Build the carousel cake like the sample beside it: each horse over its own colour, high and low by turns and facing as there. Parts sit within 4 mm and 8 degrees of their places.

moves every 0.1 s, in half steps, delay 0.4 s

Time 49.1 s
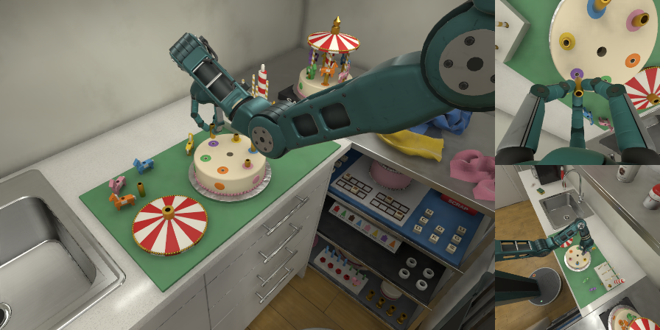C542 R479630434500600500452500412011t500488652i513508652m489506652e517590375

R500502500
hold
hold
hold
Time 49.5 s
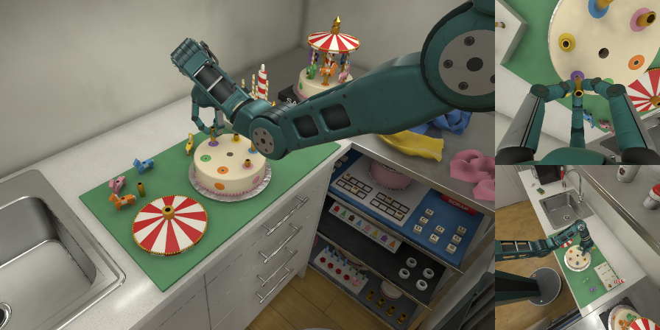C542 R479633435500600500452500412011t500488652i513508652m489506652e518590375

R499504502
R499506502498500499500
R500510503
R500510503
R500510500
hold
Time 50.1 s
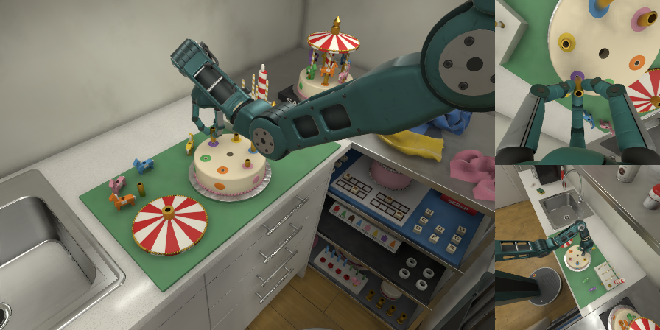C542 R479633435500600500452500412011t500488652i513508652m489506652e518590375

R500502500
hold
Ri493495496m507497497
hold
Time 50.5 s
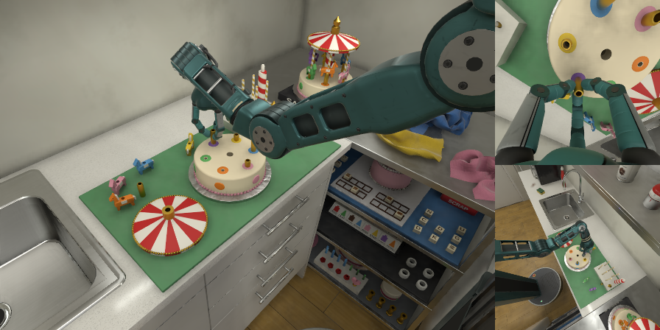C542 R479635435500600499452499412011t500488652i513508652m489506652e518590375

hold
Rt500502499i497497498m504498498
Rt500499500i500500501m501500500
Ri501500500m499500500
Rt500499500i501501500m499501500
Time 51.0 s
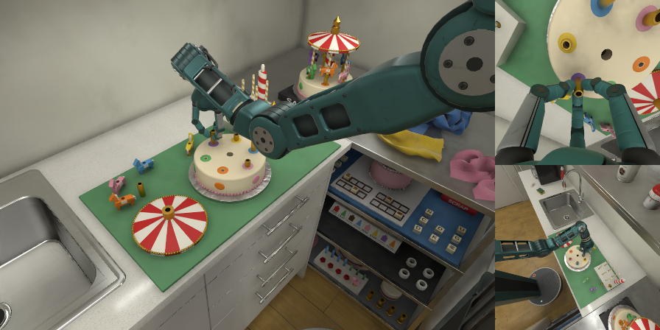C542 R479636435500600499452499412011t500488652i513508652m489507653e518590375

Rt500498499i502501499m498501499
Rt500497500i502501500m497501500
Rt500496500i503502500m496502500
Ri501501500
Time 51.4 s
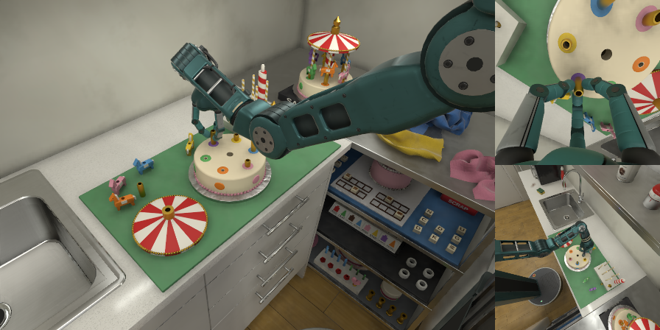C542 R479636435500600499452499412013t500486652i515508653m488507653e518590375

Rt500498500
hold
R500494500t500497500i501501500m498501500
R500482500
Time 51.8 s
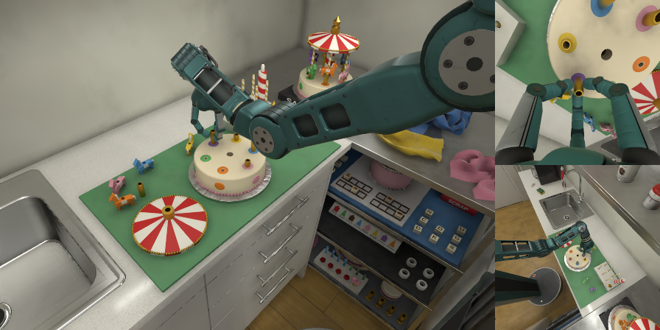C542 R479636435500600499452499412018t500484652i516509652m486508653e518590375

R494468495t500496500i503502500m496502500
R486458489
R468464472500496503500
R446482455502492504500
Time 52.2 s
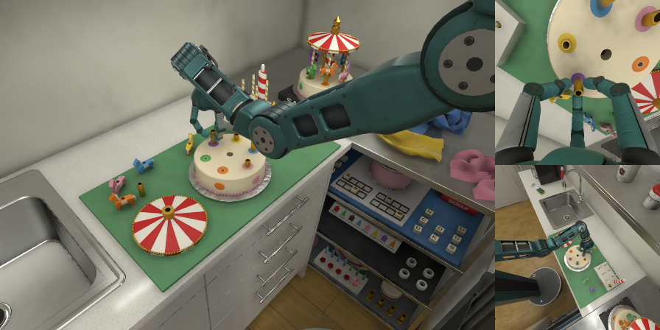C542 R479635435500600499452499412024t500480652i518510652m483510653e518590375

R424506438502486507500
R410522427502484507500
R402532420503482510500
R401538419504482511500
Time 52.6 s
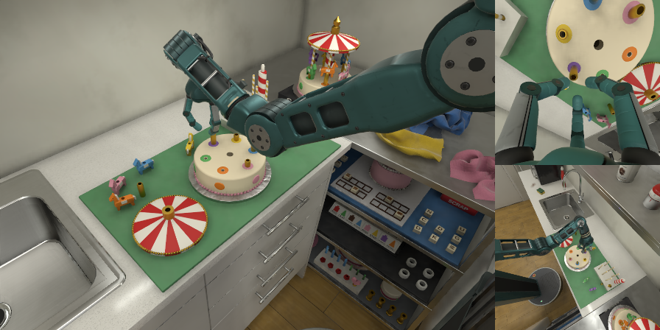C542 R476628433499600499453499412030t500477652i520512652m480512653e515588375

R404540422504482511500
R410538427505482509500
R423532437504486508500
R440526450502490507500
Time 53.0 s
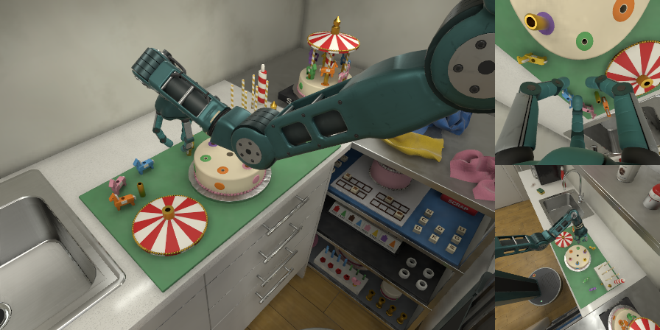C542 R456632417494600501464499407031t500477652i520512652m479512653e509589367

R459516468
R476510481
R489504491
hold
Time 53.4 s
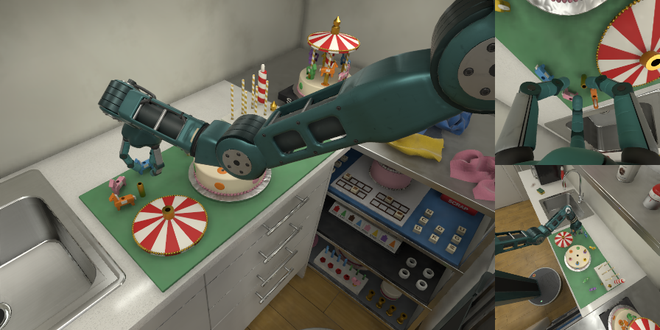C542 R439640402488599503474500403031t500477652i520512652m479512653e503587358

hold
hold
R500506500
R498516499
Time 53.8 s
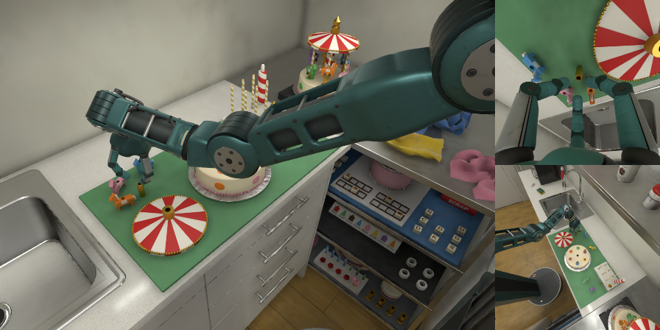C542 R434642399487599503476500403031t500477652i520512652m479512653e500584356

R498532499
R498542499
R500542500
R498534499t500502500i498499500m503498500
R500522500t500504500i496498500m505497500
